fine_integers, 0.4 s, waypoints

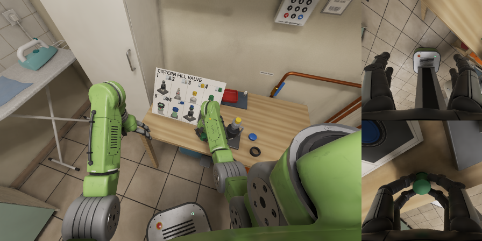R 485 -281 32, 0 0 -100, -88 -48 0, 21, tips 19 -18 146, 18 19 145, -18 19 146, -18 -19 146. L 450 90 266, 0 0 -100, 0 -100 0, 126, tips 18 74 147, 18 -74 147, -18 -74 147, -18 74 147. Base. Camera 102 -21 837, 54 -16 -82, -29 -96 0
48522,-28111,3172,27042,-15977,41,2124,1920,-1816,14552,1842,1907,14543,-1842,1896,14567,-1842,-1879,14557,45045,8968,26643,-31403,-1,30,12610,1842,7401,14657,1842,-7409,14653,-1842,-7409,14653,-1842,7409,14653,0,0,0

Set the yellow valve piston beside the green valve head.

47528,-30582,16610,28068,-13944,-26,5953,1812,-3750,14659,1842,3783,14644,-1842,3770,14667,-1842,-3753,14656,45048,8987,26641,-31408,-2,14,12610,1843,7401,14657,1842,-7409,14653,-1842,-7408,14653,-1842,7409,14653,2,-5,2
